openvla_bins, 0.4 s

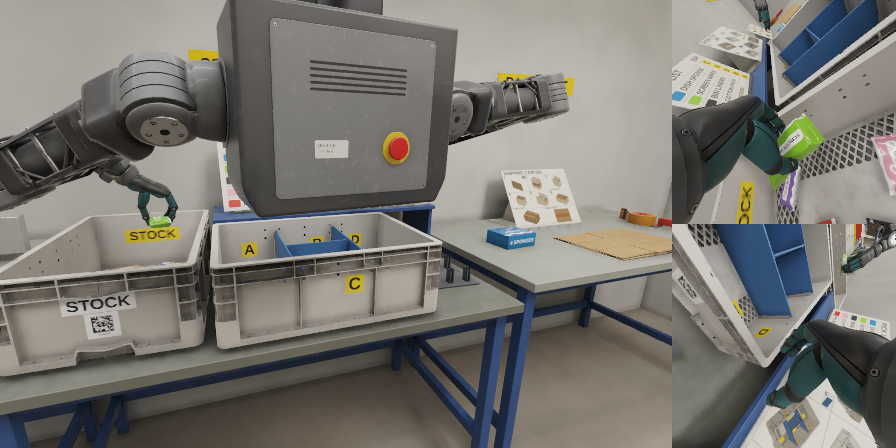R 194 -110 1227, -1 57 82, -91 33 -25, 70, tips 15 4 125, 24 89 125, 6 90 126, -10 40 66. L -521 -14 1015, -4 91 41, -88 16 -45, 36, tips 16 -19 125, 21 -74 125, 4 -66 126, -13 -64 122. Base. Camera 497, 1 -97 -25

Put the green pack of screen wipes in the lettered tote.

128 128 128 128 128 128 186 128 128 128 128 128 128 128 128 128 128 128 128 196 98 121 109 82 110 54 128 128 128 128 128 128 128 128 128 128 128 128 128 128 128
